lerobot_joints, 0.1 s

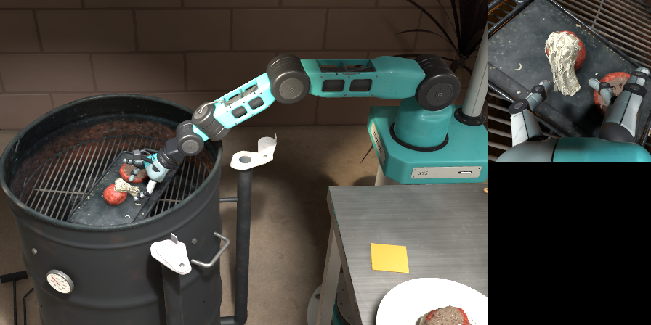R joints 85 79 51 2 5 74, 81 -797 780, 3 -70 -72, -94 -26 21, 55, tips 0 -36 122, 19 85 110, 0 34 123, -19 86 108. Camera 1424 -590 1939, -78 6 -62, 5 100 2
{"j1.pos": 85.1, "j2.pos": 79.3, "j3.pos": 51.2, "j4.pos": 1.5, "j5.pos": 5.3, "j6.pos": 74.1, "grip.pos": 52, "thumb_x.pos": 0.0, "thumb_y.pos": -35.6, "thumb_z.pos": 121.5, "index_x.pos": 19.3, "index_y.pos": 84.8, "index_z.pos": 109.8, "middle_x.pos": 0.0, "middle_y.pos": 34.4, "middle_z.pos": 123.0, "ring_x.pos": -19.3, "ring_y.pos": 85.9, "ring_z.pos": 108.4}

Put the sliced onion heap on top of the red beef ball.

{"j1.pos": 84.9, "j2.pos": 80.4, "j3.pos": 50.0, "j4.pos": 2.0, "j5.pos": 5.2, "j6.pos": 73.8, "grip.pos": 53, "thumb_x.pos": 0.0, "thumb_y.pos": -35.9, "thumb_z.pos": 121.5, "index_x.pos": 19.3, "index_y.pos": 86.9, "index_z.pos": 107.8, "middle_x.pos": 0.0, "middle_y.pos": 34.1, "middle_z.pos": 123.0, "ring_x.pos": -19.3, "ring_y.pos": 86.0, "ring_z.pos": 108.3}
